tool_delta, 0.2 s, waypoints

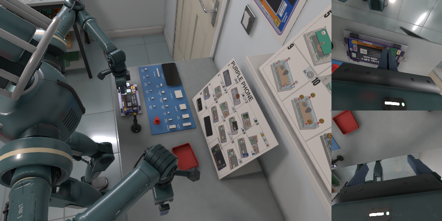R 8 723 218, 0 100 0, 22 0 -98, 110. L -175 963 775, 2 100 -5, -21 6 98, 2. Base. Camera 1004, 3 82 57, 100 -4 0

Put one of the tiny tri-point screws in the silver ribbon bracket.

L500500503500500500504 B500500500
